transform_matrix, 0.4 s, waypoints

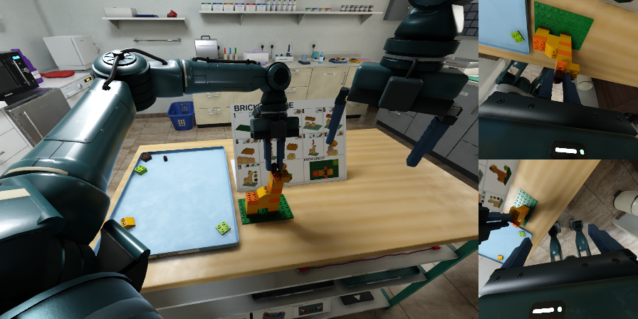R 443 6 316, 0 0 -100, 0 -100 0, 110. L 473 176 184, -28 -24 -93, 66 -75 0, 19. Base. Camera 102 47 483, 68 43 -59, 54 -84 0
right matrix: 1.000 0.000 0.000 0.443 0.000 -1.000 0.000 0.006 0.000 0.000 -1.000 0.316; gripper: 0.110
left matrix: 0.698 0.659 -0.280 0.473 0.613 -0.752 -0.242 0.176 -0.370 -0.003 -0.929 0.184; gripper: 0.019
base: 0.000 0.000 0.000

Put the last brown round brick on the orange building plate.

right matrix: 1.000 0.000 0.000 0.443 0.000 -1.000 0.000 0.003 0.000 0.000 -1.000 0.315
left matrix: 0.698 0.659 -0.281 0.473 0.613 -0.752 -0.242 0.178 -0.370 -0.003 -0.929 0.185; gripper: 0.028
